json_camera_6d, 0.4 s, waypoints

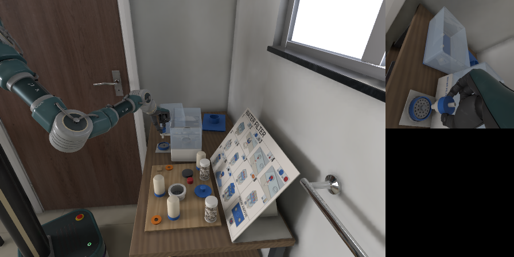R -149 2 1052, 23 89 41, 32 -46 83, 15, tips 11 26 124, 15 67 125, 6 45 63, -10 43 56, -22 42 51. Base. Camera 628, 0 -87 -49
{"arm": {"position": [-0.149, 0.002, 1.052], "rotation": [-0.921, 0.058, 0.386, 0.318, -0.460, 0.829], "gripper": 0.015, "thumb": [0.011, 0.026, 0.124], "index": [0.015, 0.067, 0.125], "middle": [0.006, 0.045, 0.063], "ring": [-0.010, 0.043, 0.056], "little": [-0.022, 0.042, 0.051]}, "base": [0.000, 0.000, 0.000]}

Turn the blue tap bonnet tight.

{"arm": {"position": [-0.149, 0.001, 1.051], "rotation": [-0.931, 0.066, 0.359, 0.289, -0.470, 0.834], "gripper": 0.001, "thumb": [0.013, 0.034, 0.123], "index": [0.016, 0.060, 0.124], "middle": [0.006, 0.044, 0.064], "ring": [-0.010, 0.044, 0.055], "little": [-0.021, 0.041, 0.052]}, "base": [0.000, 0.000, -0.001]}
